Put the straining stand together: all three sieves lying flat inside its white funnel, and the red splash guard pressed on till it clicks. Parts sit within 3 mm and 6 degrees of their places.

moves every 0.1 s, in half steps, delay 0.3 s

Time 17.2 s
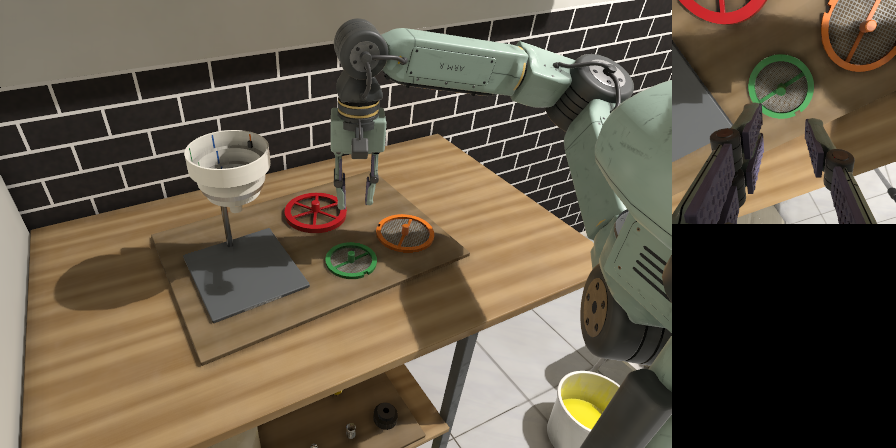C538 R507617421500600500600500501034e595571426

R499536498
hold
hold
hold
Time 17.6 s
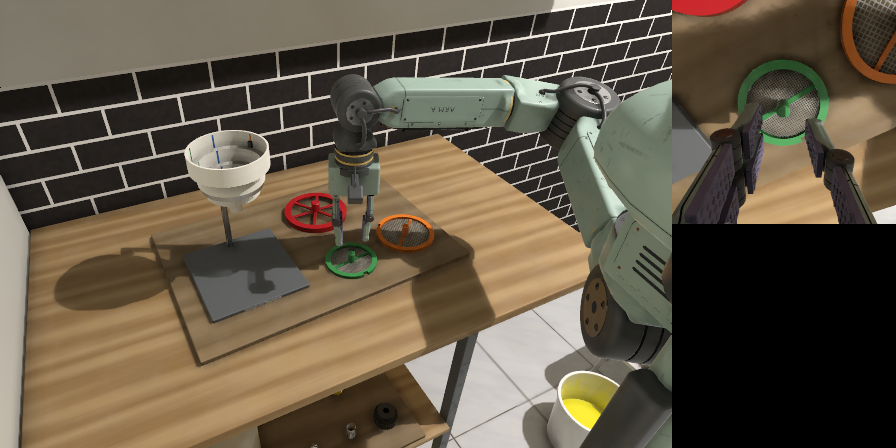C538 R506634420500600500600500501034e596581429

R500500500
R500502500
R500514500
R498524501
R498534501
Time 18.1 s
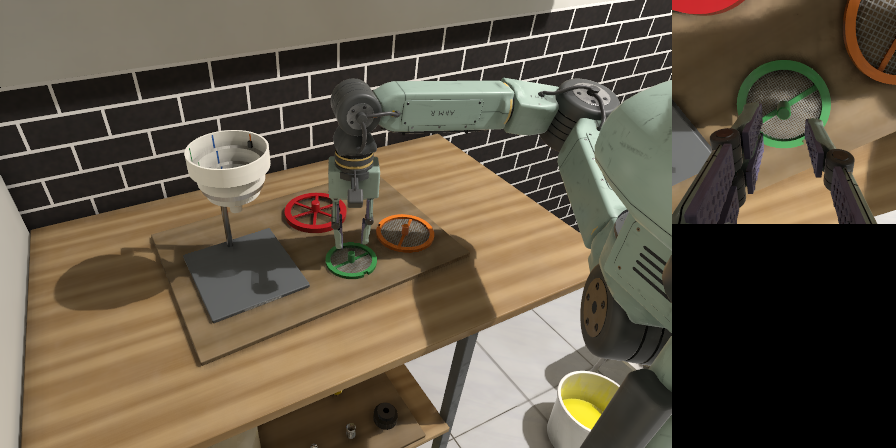C538 R506635420500600500600500501034e596581429

R500536500
R500530500
R500520500500500500466
R500514500
